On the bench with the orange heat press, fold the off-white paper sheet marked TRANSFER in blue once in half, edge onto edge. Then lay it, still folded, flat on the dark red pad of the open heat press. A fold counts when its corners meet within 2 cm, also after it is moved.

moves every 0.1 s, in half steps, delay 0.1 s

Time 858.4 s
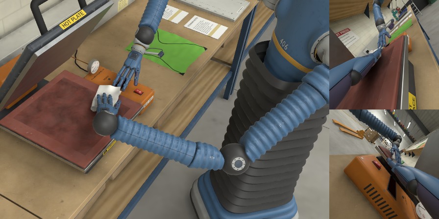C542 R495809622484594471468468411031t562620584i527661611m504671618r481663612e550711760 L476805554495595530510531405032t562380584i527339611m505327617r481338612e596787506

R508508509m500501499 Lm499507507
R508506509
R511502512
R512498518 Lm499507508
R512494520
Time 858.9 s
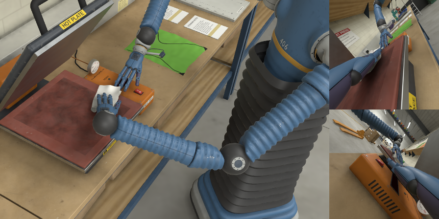C542 R497811625484594471468468411031t562620584i527661611m504672618r481663612e552713763 L476805554495595530510531405032t562380584i527339611m505327617r481337612e596787506

R512492520
R507490525502502500500 Lm499508508
R503488532504504497500
R497482535505506495500e499442496
R495482536507506494500e493432487
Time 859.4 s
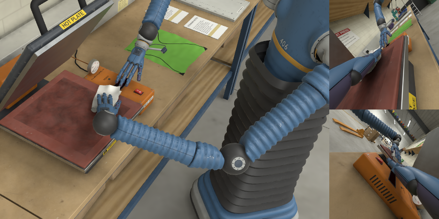C542 R498809632485595473466469411031t562620584i527661611m504672618r481663612e555709766 L476804554495595530510531405032t562380584i527339611m504328617r481337612e596787506

R496486521e494452489
Re494482491 Lm499508508
hold
hold
hold
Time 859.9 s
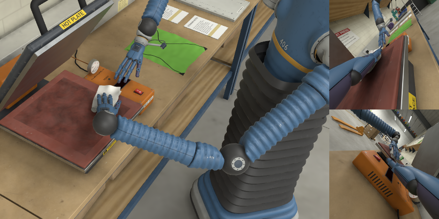C542 R497808637486596476464472411031t562620584i527661611m504672618r481663612e556700766 L476805554495595530510531405032t562380584i527339611m504328617r481337612e596787506

hold
L500500500496502499500
L498498500496506499500
L495498503494510499500m499507508
L491500506494512499500
L489500508494512499500
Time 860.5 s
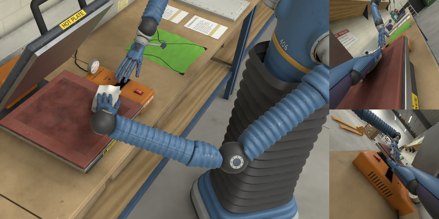C542 R497807636486596476464472411031t562620584i527661611m504672618r481663612e555700766 L475804554497595530505530405031t562380584i527339611m503328618r481337612e593784508

L489500506494514499500m501506507e468462511
L489498506494514499500e467456507
L491500506494514499500e467458509
L491500506494514499500e466458511
L491502506494514499500m501506506e464458514
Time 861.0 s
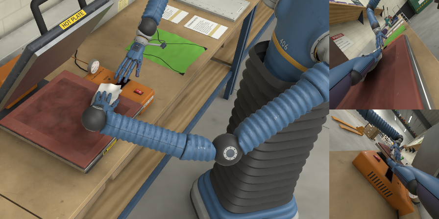C542 R497807636486596476464472411031t562620584i527661611m504672618r481663612e555700766 L472804556500596529493529405032t562380584i527339611m503328618r481337612e586776509

L489500506494514499500m502507507e464456516
L489500506494514501500e465456518
L489500506494514501500e464456522
L491500506494514499500m501507507e465454526
L491500508494516499500m501506506e463452530
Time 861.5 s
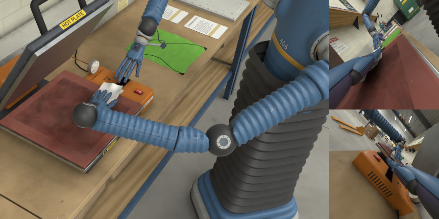C542 R497807636486596476464472411031t562620584i527661611m504672618r481663612e556700766 L468804558504596528481528406032t562380584i527339611m504328618r481337612e579766512

L491498506494516501500e463452530
L489500506494514501500
R504496499 L491500506494514501500
L495500505494510501500
L499504504494506501500
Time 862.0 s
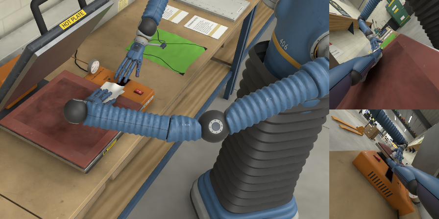C542 R497807637486596476464472411031t562620584i527661611m504672618r481663612e556700766 L466803560507596527470528409031t562380584i527339611m505328618r481337612e573758518

L502504500494504501500
Lm500506507
hold
Lm501507508
R503498495
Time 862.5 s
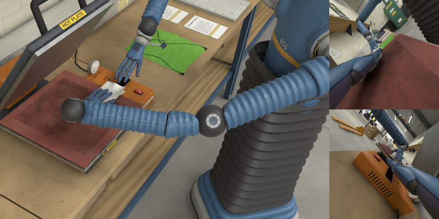C542 R497807637486596476464472411031t562620584i527661611m504672618r481663612e556700766 L465804560508596526467528410032t562380584i527339611m504327616r481337612e571756520

R509500484498506498500
R513502473498512498500
R516504470496514499500 Lm501508509
R514502470494514499500
R512502471496512499500
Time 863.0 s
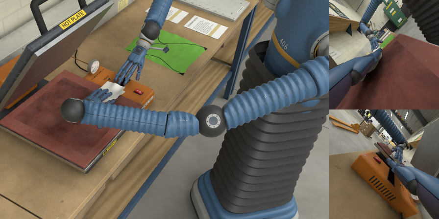C542 R499809631486596475456471415031t562620584i527661611m504672618r481663612e557713769 L465804560508596526467527410032t562380584i527339611m504327617r481337612e571756520

R509500474496510501500 Lm501509509
R501498477
R497498484
R495496487
R497498486
